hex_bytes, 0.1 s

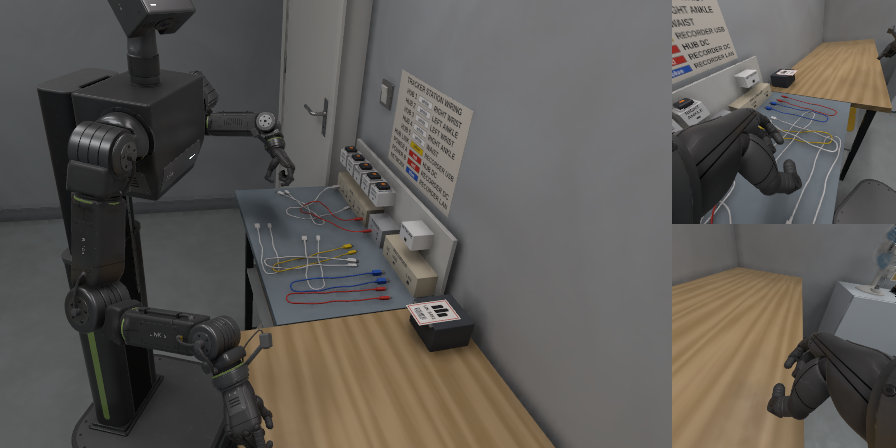R -38 764 567, 53 85 6, 10 1 -99, 14, tips 14 21 91, 14 58 92, 5 37 62, -8 34 56, -18 33 50. L -116 662 1365, -22 85 -47, -91 0 42, 15, tips 14 -20 90, 14 -58 91, 6 -37 62, -8 -34 56, -18 -33 50. Base. Camera 843, 5 49 87, 100 -10 0

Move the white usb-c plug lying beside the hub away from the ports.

8027FA7FE800800800D508008008008008008008008008008008008008008008007FA8027FF803807802D1B8008008008008008008008008008008008008008008007A3922861
